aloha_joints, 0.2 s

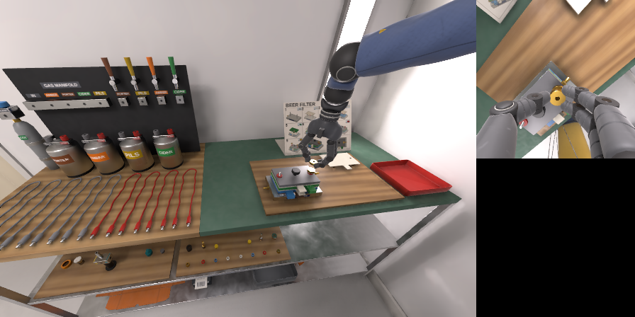R joints 133 22 -127 108 -60 32 -78, 728 -79 154, -1 1 -100, -36 -93 -1, 17, tips 0 -20 175, 15 20 177, -15 19 177. Torso joints 588. Base. Camera 138 26 540, 76 28 -59, 35 -94 0
[2.317, 0.383, -2.215, 1.877, -1.046, 0.560, -1.359, 0.11, 0.000, -0.020, 0.175, 0.015, 0.020, 0.177, -0.015, 0.019, 0.177, 0.588, 0.000, 0.000, 0.000]

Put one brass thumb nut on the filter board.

[2.290, 0.436, -2.221, 1.829, -1.107, 0.542, -1.235, 0.02, 0.000, 0.001, 0.166, 0.015, 0.002, 0.170, -0.015, 0.003, 0.171, 0.588, 0.000, 0.000, 0.000]
